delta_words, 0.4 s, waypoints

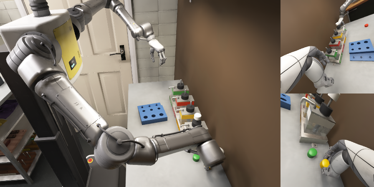R 264 743 474, 0 100 -1, 62 0 79, 25, tips 15 28 134, 25 70 136, 6 69 135, -11 44 64. L 82 515 1117, 0 100 0, -73 0 69, 52, tips 13 -16 134, 25 -85 136, 7 -85 135, -11 -44 71. Base. Camera 1615, -4 57 82, 100 7 0

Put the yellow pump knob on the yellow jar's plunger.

R up 41 away 2 tipaway 0 close 15t500512497i499494498m500494498r500502496 L open 1t500500500i500500500m499500500r500500499 B500500500
